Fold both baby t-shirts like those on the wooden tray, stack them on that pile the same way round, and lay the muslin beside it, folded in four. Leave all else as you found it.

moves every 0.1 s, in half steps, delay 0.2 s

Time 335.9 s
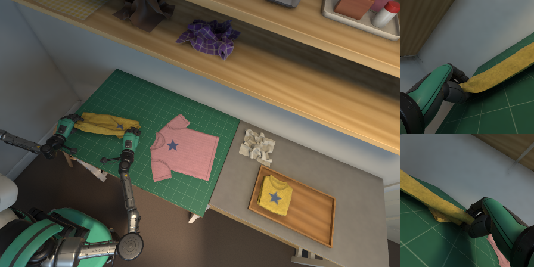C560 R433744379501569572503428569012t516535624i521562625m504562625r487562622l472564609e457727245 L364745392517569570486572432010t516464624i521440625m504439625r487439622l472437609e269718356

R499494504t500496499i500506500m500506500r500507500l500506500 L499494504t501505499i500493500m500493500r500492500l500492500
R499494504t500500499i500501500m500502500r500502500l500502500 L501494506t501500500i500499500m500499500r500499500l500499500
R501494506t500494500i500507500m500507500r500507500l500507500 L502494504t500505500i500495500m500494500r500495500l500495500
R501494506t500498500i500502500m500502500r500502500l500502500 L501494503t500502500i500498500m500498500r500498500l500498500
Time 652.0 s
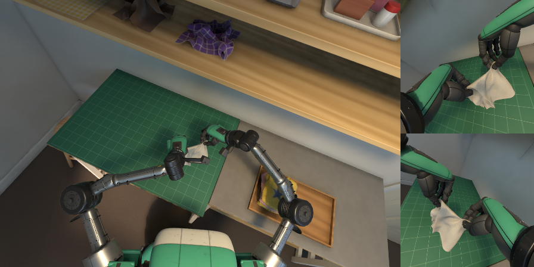C560 R525689344470595498439482577000t516544622i521558625m504559625r488554620l472556609e611686275 L503692336515597519509518402000t515462625i518447626m505450626r487453622l472451610e420680282

R505476484500516500500 L503474499501518498500e499508502
R505478484501516498500 L504478498500518500500e498500499
R505480484501516498500 L504478498500518500500
R504482486500514500500 L502480497500516500500
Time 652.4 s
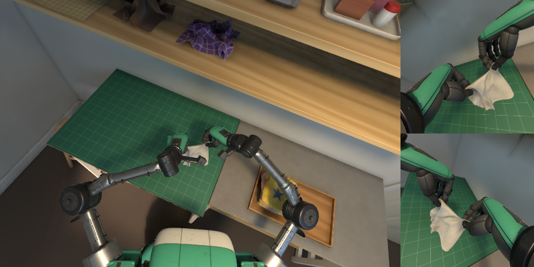C560 R527684340470595502450482585000t516544622i521557625m504558626r488555621l472555609e613684273 L504687336518597516494518402000t515462625i518447626m505450626r487453622l472451610e419681282

R503484488500514500500 L503482499500514500500
R504486491498512499500 L503484499500514500500
R504488491498512499500r500499500 L503484499501514498500
R504488491500510500500 L503488499501512498500
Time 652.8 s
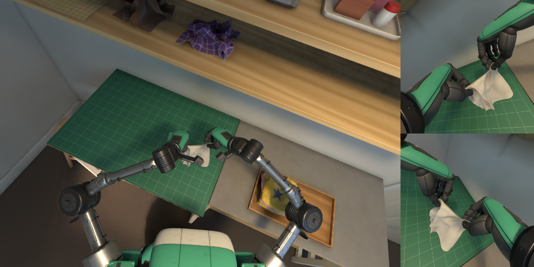C560 R528681338471595506459482590000t516543622i521557625m504558626r488555621l472555609e614681271 L505683336519597514483517403000t515462625i518447626m505450626r487453622l472451610e419680282

R504490491500510500500 L503488499500510500500
R502494494e502490494
hold
hold
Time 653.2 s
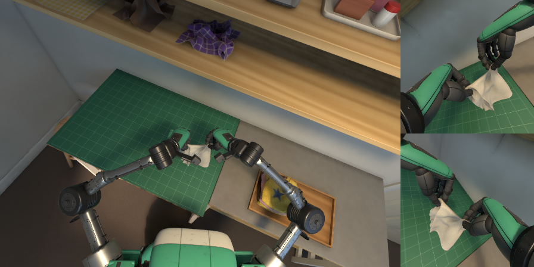C560 R529678336472596508467483593000t516543622i521557625m504558626r488554621l472555609e615679270 L505680336521597512474518405000t515462625i518447626m505450626r487453622l472451610e419681282

R500498500
hold
hold
hold
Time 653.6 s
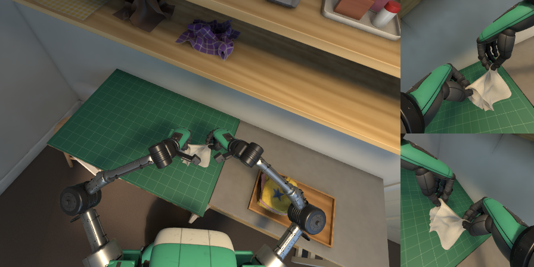C560 R529678336472596508467483593000t516543622i521557625m504558626r488554621l472555609e615678270 L505680336521597512474518405000t515462625i518447626m505450626r487453622l472451610e419681282

hold
hold
hold
B499496496
